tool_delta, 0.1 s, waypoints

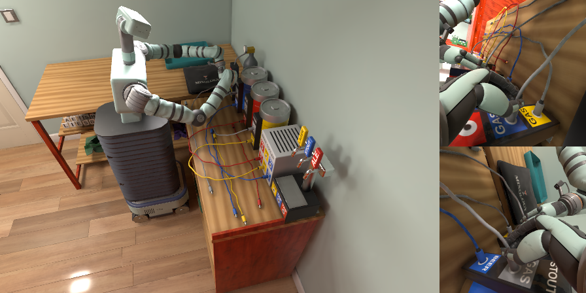R 55 971 1378, 35 93 10, -44 7 90, 4, tips 13 30 104, 19 47 105, 5 48 104. L 28 997 1516, 35 93 7, 0 -7 100, 2, tips 17 -33 103, 20 -48 106, 6 -49 104. Base. Camera 1114, -1 72 69, 100 1 0

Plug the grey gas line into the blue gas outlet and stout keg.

R503501487500501500520t500490501i501511500m501510501 L501500493500499499523t495514501i499489499m499491501 B500500500
